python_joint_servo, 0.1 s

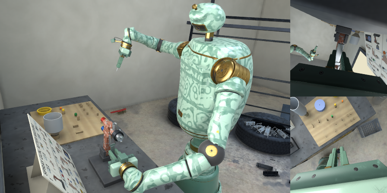R joints 68 79 -46 118 119 -112 72, 434 -402 342, 35 0 -94, 0 -100 0, 11. L joints 30 35 -40 60 -53 73 -134, 511 180 103, 33 -94 -1, 94 33 0, 17. Torso joints 401. Base. Camera 565 1014 708, -20 -91 -37, -98 20 4
right.servo_j([1.195, 1.383, -0.808, 2.056, 2.074, -1.956, 1.250])
right.gripper.move(0.011)
left.servo_j([0.517, 0.608, -0.693, 1.056, -0.918, 1.268, -2.346])
left.gripper.move(0.017)
torso.move(0.401)
base.move(0.000, 0.000, 0.000)

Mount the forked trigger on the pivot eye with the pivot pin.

right.gripper.move(0.000)
left.servo_j([0.515, 0.624, -0.688, 1.108, -0.914, 1.230, -2.300])
left.gripper.move(0.000)
